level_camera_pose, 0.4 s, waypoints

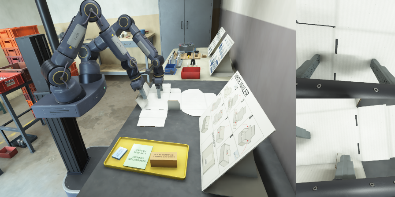R -64 474 945, 31 95 -5, -18 0 -98, 0. L 36 526 1094, 1 100 0, -17 0 -99, 110. Base. Camera 541, -4 46 89, 100 9 0
R484618486531595495482500402000 L509632524501600500483500401110 B500500500

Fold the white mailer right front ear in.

R484609475531595495482500402040 L508634524500600499483499402110
